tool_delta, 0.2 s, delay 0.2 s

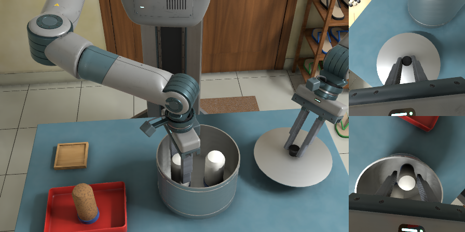R 2 880 686, 0 100 0, -37 0 93, 60. L 313 891 758, -36 87 -35, -70 0 72, 29. Base. Camera 965, -1 71 71, 100 2 0

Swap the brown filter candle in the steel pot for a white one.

R500500501500500384500 L500500500500500500471 B500500500
